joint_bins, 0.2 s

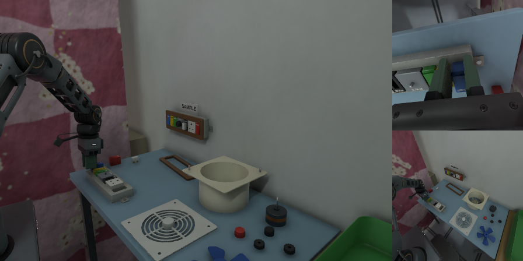R joints -49 38 95 4 51 39, 368 369 859, -9 -2 -100, -12 99 -1, 20. Torso joints 462. Base. Camera 207 -607 1242, 52 81 -27, 84 -55 -1

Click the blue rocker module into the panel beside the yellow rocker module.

128 128 128 128 128 128 97 128 128 128 128
